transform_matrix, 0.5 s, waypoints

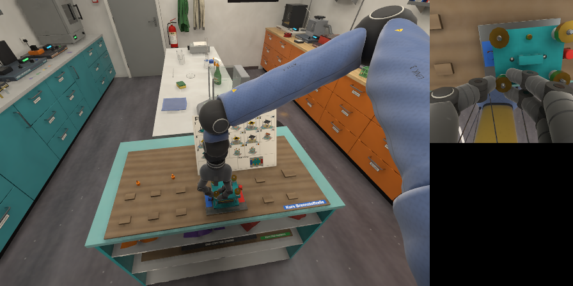R 534 -36 128, 0 0 -100, -5 -100 0, 11, tips 0 -18 176, 15 16 177, -15 15 177. Base. Head -4 42. Camera 141 -9 754, 74 -5 -67, -6 -100 0
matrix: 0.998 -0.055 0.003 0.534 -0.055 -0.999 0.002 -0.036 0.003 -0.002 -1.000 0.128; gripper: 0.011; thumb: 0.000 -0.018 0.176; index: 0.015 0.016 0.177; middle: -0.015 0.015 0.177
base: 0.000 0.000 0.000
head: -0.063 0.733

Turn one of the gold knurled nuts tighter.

matrix: 0.507 -0.862 0.010 0.537 -0.862 -0.507 0.001 -0.038 0.004 -0.009 -1.000 0.129; gripper: 0.000; thumb: 0.000 0.009 0.162; index: 0.015 -0.004 0.168; middle: -0.015 -0.003 0.169
base: 0.000 0.000 -0.001
head: -0.066 0.733
